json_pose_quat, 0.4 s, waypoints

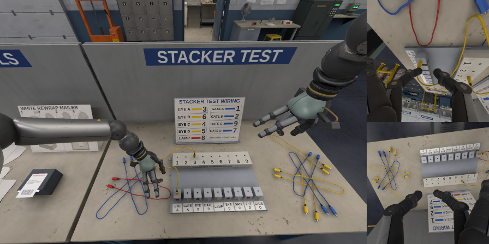R 443 -346 436, 0 0 -100, 0 100 0, 23, tips 0 -21 145, 23 103 129, 0 19 146, -23 103 129. L 432 103 133, -21 -48 -85, 97 -20 -13, 23, tips 0 21 145, 23 -102 129, 0 -20 147, -23 -100 132. Base. Head 0 45. Camera 137 0 791, 70 0 -71, 0 -100 0
{"right": {"position": [0.443, -0.346, 0.436], "rotation": [0.001, 0.000, -1.000, 0.000], "gripper": 0.023, "thumb": [0.000, -0.021, 0.145], "index": [0.023, 0.103, 0.129], "middle": [0.000, 0.019, 0.146], "ring": [-0.023, 0.103, 0.129]}, "left": {"position": [0.432, 0.103, 0.133], "rotation": [0.121, 0.734, 0.621, -0.247], "gripper": 0.023, "thumb": [0.000, 0.021, 0.145], "index": [0.023, -0.102, 0.129], "middle": [0.000, -0.020, 0.147], "ring": [-0.023, -0.100, 0.132]}, "base": [0.000, 0.000, 0.000], "head": [0.000, 0.786]}

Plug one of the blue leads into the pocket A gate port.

{"right": {"thumb": [0.000, -0.021, 0.144], "middle": [0.000, 0.020, 0.146]}, "left": {"position": [0.445, 0.116, 0.135], "rotation": [0.091, 0.574, 0.776, -0.245], "index": [0.023, -0.103, 0.129], "middle": [0.000, -0.020, 0.146], "ring": [-0.023, -0.103, 0.129]}}
